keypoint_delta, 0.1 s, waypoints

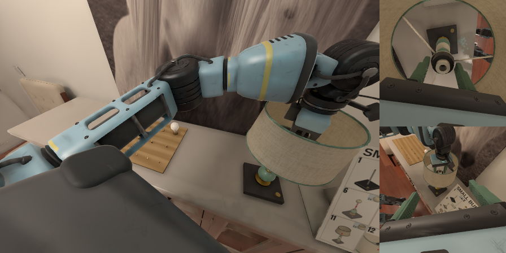R 414 38 21, -40 56 73, 71 -31 63, 110. L 280 272 241, 1 100 1, -63 1 -78, 55. Base. Head 35 41. Camera 505, 0 65 76, 100 0 0

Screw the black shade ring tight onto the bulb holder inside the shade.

R499500501501501499501501499 L501499500517500488483501509 B500500500 E496498
